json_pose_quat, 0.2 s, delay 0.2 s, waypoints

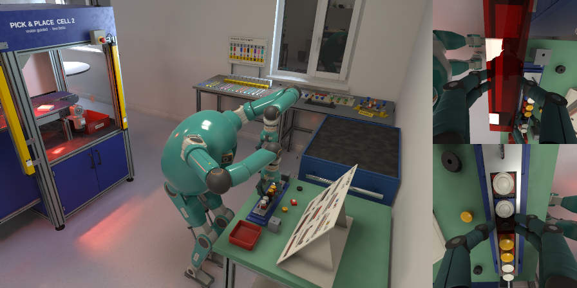R 438 -153 53, 1 1 -100, -100 -2 -1, 32, tips 0 -25 145, 12 24 147, -12 25 146. L 344 48 134, 1 0 -100, 100 1 1, 40, tips 0 29 145, 12 -29 147, -12 -29 146. Base. Camera 773 -1204 874, -45 77 -46, 86 51 1
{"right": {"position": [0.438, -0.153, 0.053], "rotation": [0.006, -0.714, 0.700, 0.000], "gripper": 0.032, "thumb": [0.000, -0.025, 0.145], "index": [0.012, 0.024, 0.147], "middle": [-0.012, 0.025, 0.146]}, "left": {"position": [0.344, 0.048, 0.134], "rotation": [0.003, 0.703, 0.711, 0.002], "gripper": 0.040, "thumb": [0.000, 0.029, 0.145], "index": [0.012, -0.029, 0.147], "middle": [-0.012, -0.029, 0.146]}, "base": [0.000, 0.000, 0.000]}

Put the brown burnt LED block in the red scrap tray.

{"right": {"position": [0.438, -0.153, 0.051], "rotation": [0.005, -0.716, 0.698, 0.001], "gripper": 0.009, "thumb": [0.000, 0.004, 0.133], "index": [0.012, 0.001, 0.139], "middle": [-0.012, 0.002, 0.139]}, "left": {"position": [0.344, 0.047, 0.135], "rotation": [0.001, 0.701, 0.713, 0.001], "gripper": 0.025, "thumb": [0.000, 0.008, 0.138], "index": [0.012, -0.011, 0.142], "middle": [-0.012, -0.012, 0.142]}, "base": [0.000, 0.000, 0.001]}
